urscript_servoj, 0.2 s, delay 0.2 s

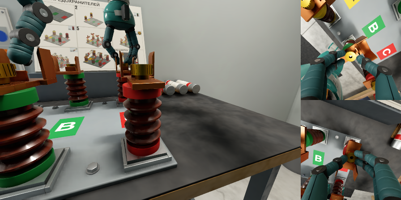R joints 122 57 -78 82 -78 95 -47, 572 -146 154, 1 -1 -100, 18 -98 1, 16, tips 0 -16 145, 12 16 146, -12 17 146. L joints 140 54 -86 123 -64 79 46, 351 37 157, 0 0 -100, 65 -76 0, 26, tips 0 22 146, 12 -20 146, -12 -22 147. Torso joints 392. Base. Camera 179 -43 142, 85 -44 -29, -46 -89 0
servoj([2.1230, 0.9867, -1.3529, 1.4377, -1.3557, 1.6618, -0.8172]) # right
rq_move(223) # right
set_thumb([0.000, -0.016, 0.145]) # right
set_index([0.012, 0.016, 0.146]) # right
set_middle([-0.012, 0.017, 0.146]) # right
servoj([2.4374, 0.9465, -1.5059, 2.1430, -1.1147, 1.3806, 0.7985]) # left
rq_move(202) # left
set_thumb([0.000, 0.022, 0.146]) # left
set_index([0.012, -0.020, 0.146]) # left
set_middle([-0.012, -0.022, 0.147]) # left
set_torso([0.392])
set_base([0.000, 0.000, 0.0000])

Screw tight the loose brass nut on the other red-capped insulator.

servoj([2.1300, 0.9893, -1.3633, 1.4393, -1.3481, 1.6555, -0.7531]) # right
rq_move(216) # right
set_thumb([0.000, -0.020, 0.145]) # right
set_index([0.012, 0.019, 0.146]) # right
set_middle([-0.012, 0.019, 0.146]) # right
servoj([2.5604, 0.9436, -1.6529, 2.1442, -1.0616, 1.2832, 1.7096]) # left
rq_move(196) # left
set_thumb([0.000, 0.023, 0.146]) # left
set_index([0.012, -0.022, 0.147]) # left
set_base([0.000, 0.000, -0.0001])
